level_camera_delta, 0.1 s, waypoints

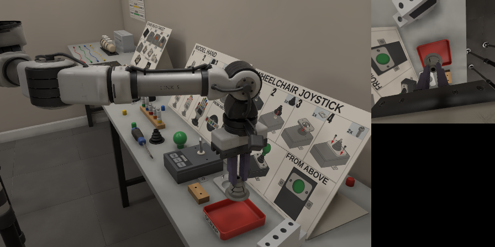R 100 414 582, 0 100 1, -91 1 -41, 17. Base. Camera 541, -2 43 90, 100 4 0

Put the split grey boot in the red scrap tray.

R501549499499500501498 B500500500
